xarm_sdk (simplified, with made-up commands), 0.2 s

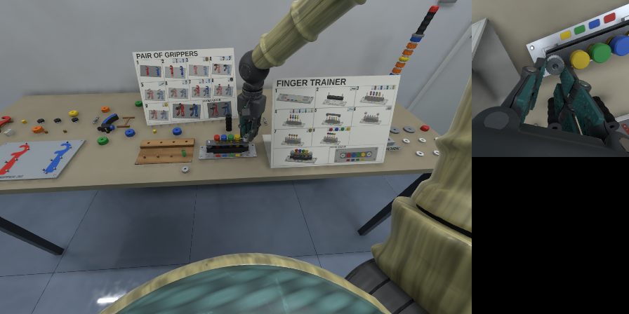R 631 -230 83, 1 1 -100, 77 64 1, 24. Base. Head -17 46. Camera 127 -24 512, 66 -20 -72, -29 -96 0
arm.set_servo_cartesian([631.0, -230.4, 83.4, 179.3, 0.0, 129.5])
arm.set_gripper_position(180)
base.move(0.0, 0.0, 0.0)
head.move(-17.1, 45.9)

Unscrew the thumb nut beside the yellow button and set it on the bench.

arm.set_servo_cartesian([630.2, -230.4, 92.1, 179.4, 0.0, 129.4])
arm.set_gripper_position(157)
base.move(0.0, 0.1, 0.0)
